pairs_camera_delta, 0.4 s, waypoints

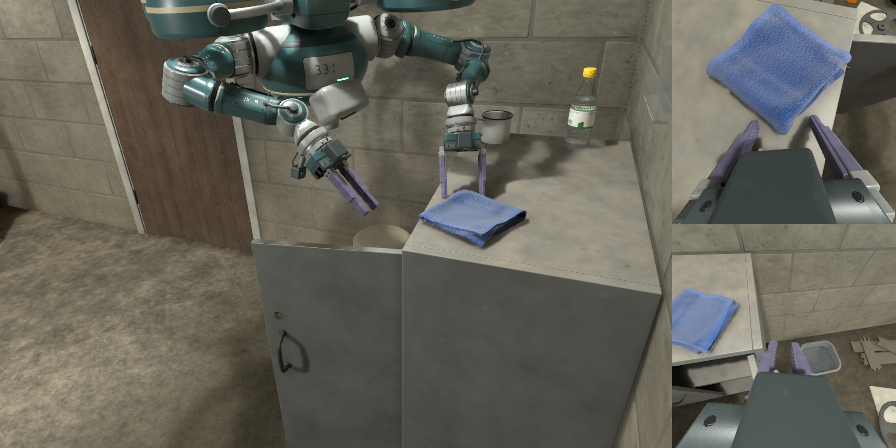R 60 -34 927, 64 76 -13, -63 42 -66, 19. L 297 -73 1138, 3 100 -1, -100 3 8, 75. Camera 1435, -7 -87 -49

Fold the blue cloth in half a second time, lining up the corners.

R: position x=+0 y=+0 z=+0 | L: position x=-2 y=-46 z=-7 rotation rx=+0.1 ry=+0.1 rz=+0.1
